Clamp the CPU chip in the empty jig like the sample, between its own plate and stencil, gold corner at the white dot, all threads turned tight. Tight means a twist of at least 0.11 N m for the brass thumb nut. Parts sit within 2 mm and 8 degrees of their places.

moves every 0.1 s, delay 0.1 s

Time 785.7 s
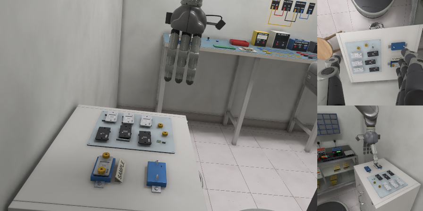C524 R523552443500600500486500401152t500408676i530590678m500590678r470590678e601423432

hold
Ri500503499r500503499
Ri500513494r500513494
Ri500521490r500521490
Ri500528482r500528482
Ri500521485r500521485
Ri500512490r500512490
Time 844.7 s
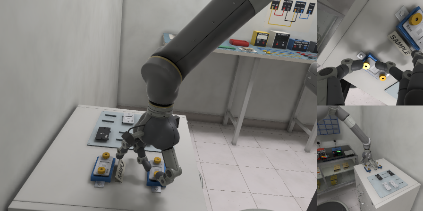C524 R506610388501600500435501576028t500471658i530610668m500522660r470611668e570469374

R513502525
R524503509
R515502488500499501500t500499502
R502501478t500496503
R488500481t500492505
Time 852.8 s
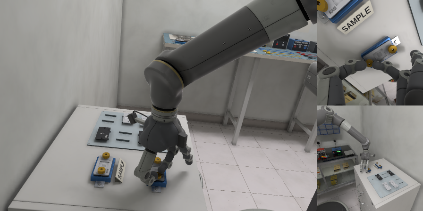C524 R512611388504600504575494566012t500480657i530607670m500515660r470606671e582485352

R500502499500549500500i500492504r500494503
R500502500500530500500
R500503499500510500500t500512494m500478486r500496502
Ri500496501r500496502
hold
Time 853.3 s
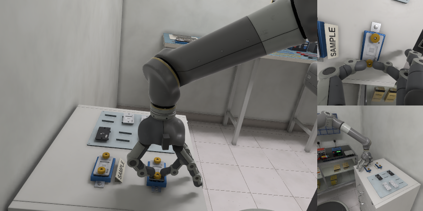C524 R512611388505600501599495514012t500480657i530598675m500515660r470599675e583489350

hold
R500503499500502500500
R500503499500504500500
hold
hold
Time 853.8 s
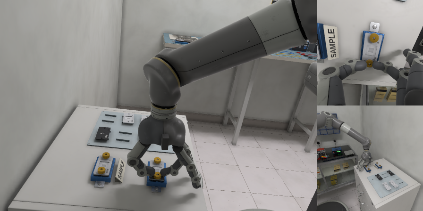C524 R512611388505600501599495510012t500480657i530594676m500515660r470596676e584489350

R500503498500503500500
R500503498500505500500
hold
hold
hold
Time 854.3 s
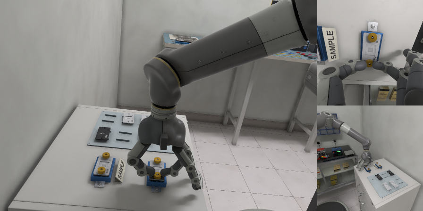C524 R512611388505600500600495506012t500480657i530594676m500515660r470596676e584490349

R500503499500502499500
R500503499500504499500
R500503499500503500500
hold
hold
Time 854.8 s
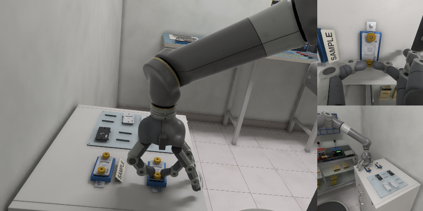C524 R512611388505600500600495501012t500480657i530594676m500515660r470596676e584490349

R500500500
hold
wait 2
R500502500t500507496m500486492r500499500
R500503499500497500500t500501500m500497499r500499500
R500503499500480500500t500499500m500501500r500501500
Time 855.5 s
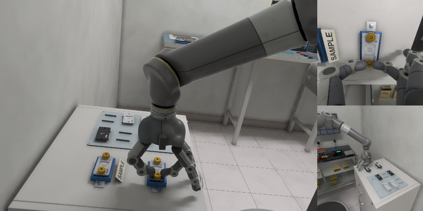C524 R512611388505600500600495502012t500480657i530594676m500515660r470595676e584490349

R499503499500462500500t500497500m500503500r500501500
R500503500500454500500t500496500m500504500
R500502501500452500500t500493501i500506498m500507501r500505497
R499500500500452500500t500495501i500515492m500507501r500515491
R499499500500453500500t500498501i500517491m500505500r500521487e496485509
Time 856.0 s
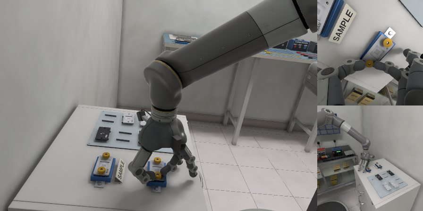C524 R512612388504600504571495570022t500475657i530597675m500521660r470599675e581481355

R500499501500454500500i500516490m500502500r500518488
R500500500500454500500i500514490r500514489
R500500500500454500500i500512491r500509493
R500499501500454500500i500510493r500506495
R500499501500453500500i500506495
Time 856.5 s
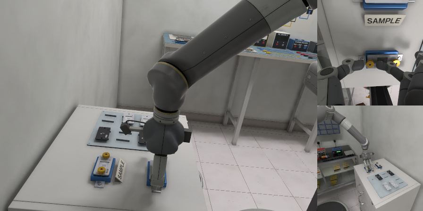C524 R512612388500600505497495600027t500474658i530618662m500524660r470621660e579474360

R500500500500457500500
R500500500500474500500i500501499r500503497
R500500500500492500500i500505496
Ri500505496
Ri500502498
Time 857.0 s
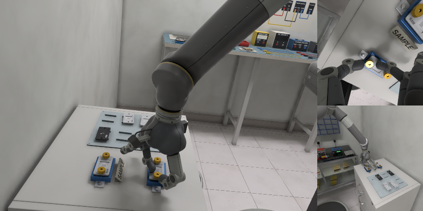C524 R512611388497600504440495580027t500474658i530622659m500524660r470621660e576467369

Rt500504500m500496500r500503497
Rt500505500m500495500
Ri500502498m500495500
Rt500504500m500495500
Rt500499500m500495500
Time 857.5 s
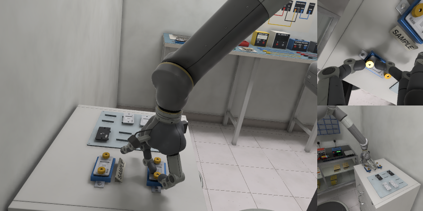C524 R512612388497600504441495581018t500478658i530622660m500519660r470621660e576467368

Rt500498500m500495500
Rt500501499i500502498m500496498r500503497
R501500500t500504497i500498501m500493495r500499501
Rt500507496i500494505m500490493r500495504
Ri500492506m500490494r500492506
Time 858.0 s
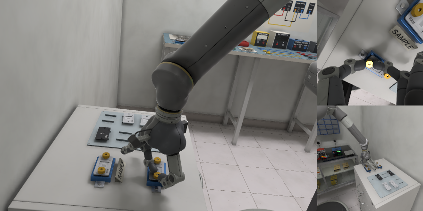C524 R512612388497600504441495581014t500479657i530617664m500516659r470619662e576467368

Rt500507497i500494505m500489495r500492506
R500500500i500495503r500492506
Ri500498501r500492505
R500500500i500498501
Ri500494503r500497502
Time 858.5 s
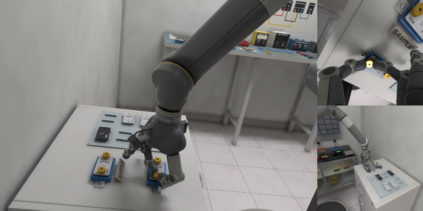C524 R512611388497600504441495581013t500479657i530609669m500515659r470608670e576467369

Ri500494504r500495503
Ri500494504r500495503
Ri500494503r500497501
R500500500i500498501r500499501
Rr500498501
Ri500499500
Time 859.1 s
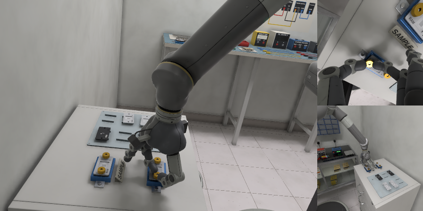C524 R512611388497600504441495581013t500479657i530601674m500515659r470602674e576467368

Rr500501499
Rr500500499
R500500500500501500500i500497501r500499500
R500500500500506500500
R500500500500512500500i500496501r500495502
R500500500500514501500
R500501500499515501500
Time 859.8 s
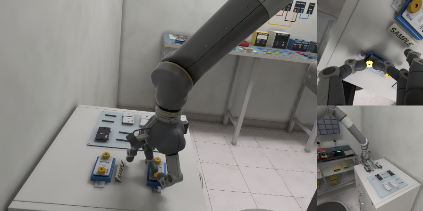C524 R512611388497600505452495587012t500479657i530595676m500515659r470598675e577468366

R500500500499515501500
R500500500500515500500
R501500500500515500500
R501501501500515501500
R501501501499515501500
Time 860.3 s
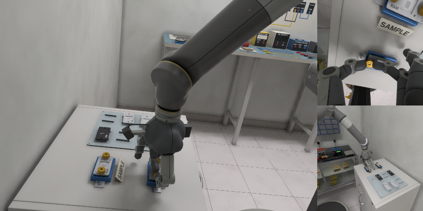C524 R511611388497600504479495598013t500480657i530594676m500515659r470596676e578470363

R500500501499515501500
R499500501500515501500
R499500500500515500500
R499500500500515500500
R500500500500515501500
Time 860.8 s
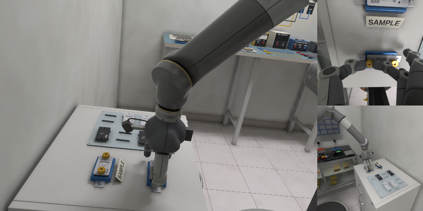C524 R511611388497600504508496600012t500479657i530594676m500515659r470596676e580473360

R500501500499515501500
R501500500499515501500
R501500501500515501500
R501500500500514500500
R500500500500508500500
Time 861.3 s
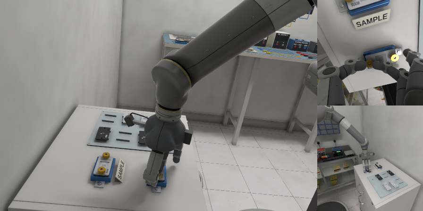C524 R511611388497600504533497594013t500479657i530594676m500515660r470596676e581474358

hold
hold
R500500500499509500500
R500500501499525501500
R500501500499534502500
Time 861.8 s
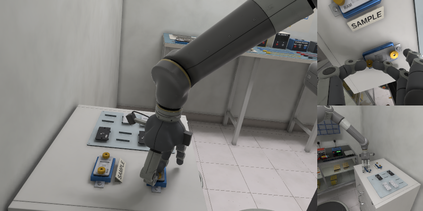C524 R511610388497600504550498587012t500480657i530594676m500515660r470596676e582477356

R500501500499537502500
R500501500499537501500
R500501499499537501500
R500500499499538502500
R501500498499537502500
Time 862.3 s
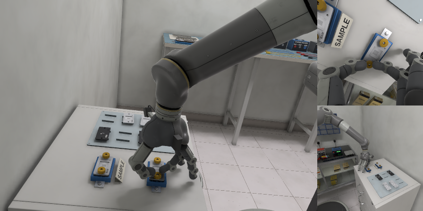C524 R512611389497600504592501539012t500480657i530594676m500515660r470596676e585483351

R500500498499537502500
R500501499498538502500t500505498m500489494r500499501
R500501498498537502500
R499500498499537502500
R498500498499529501500
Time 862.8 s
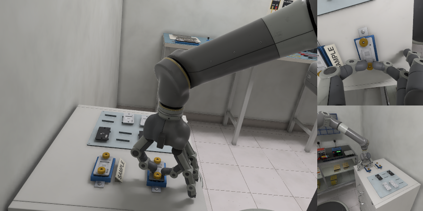C524 R513611390497600504592504462009t500483656i530594676m500515659r470595676e589491345

R496500497499513501500
Rt500504498m500489495
R495499497500500500500
hold
Rm500488495
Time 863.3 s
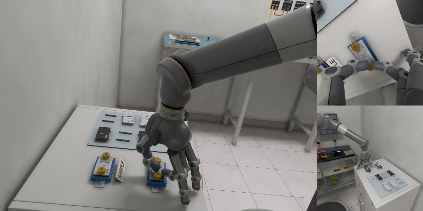C524 R514611390497600504583505445007t500484656i530594676m500514659r470595677e589493345

R500500500500500500500t500503499i500503499m500490496r500502498
Rt500498500i500512494m500496498r500514492
Rt500494502i500522488m500506500r500520489
R498500499t500491503i500521487m500510502r500523486
Rt500493502i500516489m500511502r500517488
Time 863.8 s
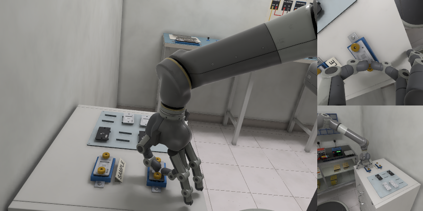C524 R514611391498600505583505444005t500484656i530605671m500512658r470606671e590492344

Ri500512490m500508502r500508493
R500500501m500503500r500505496
Ri500505496r500504496
Rm500499499
Rm500499500r500502498
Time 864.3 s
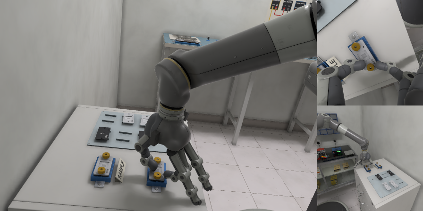C524 R513611390498600504583505444022t500477658i530624657m500523660r470623659e589493345

hold
hold
R500500499500493500500
R500500498501481499500
R501500498501473499500
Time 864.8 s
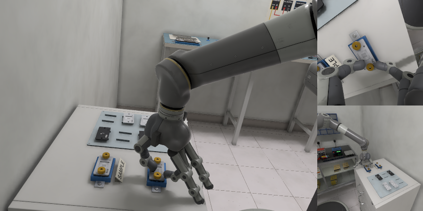C524 R513611390498600505590504457022t500476658i530625657m500522660r470625657e589491345

R501500498501470499500
R501499498501470499500
R500500498501470498500
R501500498501471498500
R502500498500471499500
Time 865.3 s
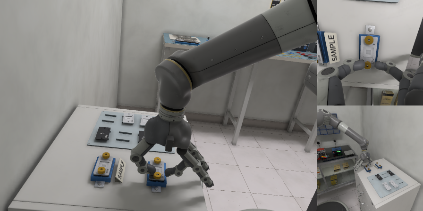C524 R513611389497600505599502513023t500475658i530625657m500522660r470625657e587484349

R503501497501470499500
R502501498501470498500t500502499
R503501498501471498500t500503499
R503502499501471498500t500504499
R499500502500512500500t500504499
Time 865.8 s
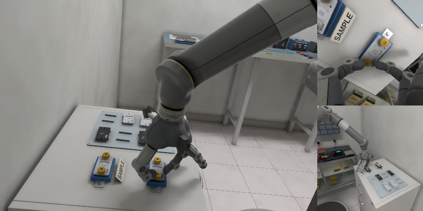C524 R513610388497600505576499565024t500474658i530625657m500522660r470625657e584477354

R500500501499525501500
hold
Rt500503499
hold
R501500501500505500500
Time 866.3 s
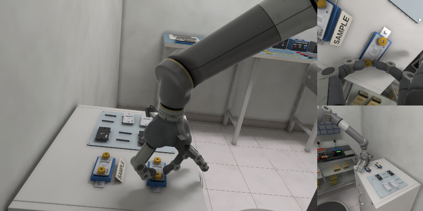C524 R513610388497600505588501548022t500476658i530625657m500522660r470625657e585479352

R501500502500513500500
R501501502500518501500
R501501501499519501500
R501500502499519501500
R501500502500519501500
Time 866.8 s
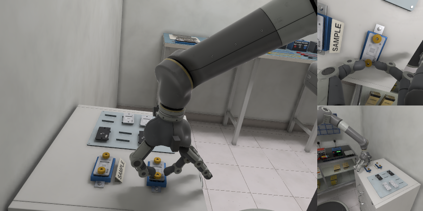C524 R513610388497600505597502523022t500477658i530625657m500522660r470625657e586482350

R501500501500515500500
R501500501500508500500t500502498
hold
hold
Rt500501500m500496500
Rt500500501m500495500
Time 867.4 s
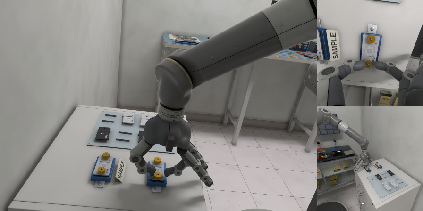C524 R513610389497600505600503506022t500477657i530625657m500522660r470625657e587484349

Rm500495500
R500500500m500495500
Rm500495500
Rm500495500
Rt500500499m500495500
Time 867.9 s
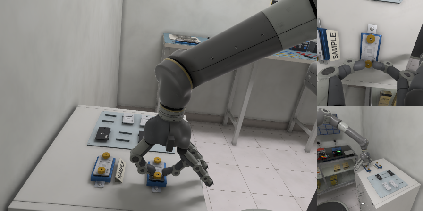C524 R513610389497600505600503506014t500476658i530625657m500514660r470625657e587484349

Rm500495500
Rt500502499m500499499
Rt500504499i500498502m500496498r500498502
Rt500505498i500493506m500495496r500493506
Rt500506498m500493496
Rt500506498i500492506m500492496r500492506
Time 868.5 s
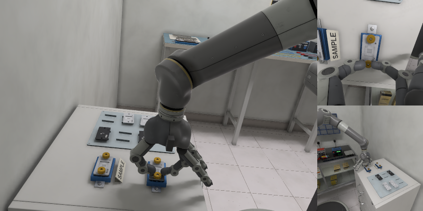C524 R513610389497600505600503506012t500477658i530620661m500512660r470620661e587484349

Rt500505498i500492506m500493497r500492506
Ri500492506m500494497r500492506
Ri500492505r500492505
Ri500492505r500492505
Rt500505498i500492505m500493496r500492505
